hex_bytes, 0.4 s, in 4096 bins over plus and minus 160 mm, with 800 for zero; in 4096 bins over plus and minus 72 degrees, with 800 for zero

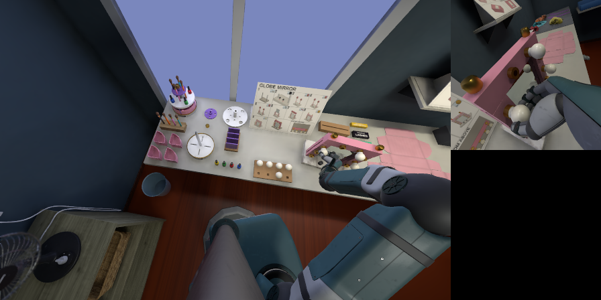R 517 731 290, -7 52 85, 95 29 -10, 30, tips 16 23 125, 25 67 126, 7 69 125. Base. Head 80 67. Camera 913, 0 92 39, 100 0 0

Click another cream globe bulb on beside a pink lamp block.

80080080080080080085380C79B7F57F789C7F780185E802800800800800800
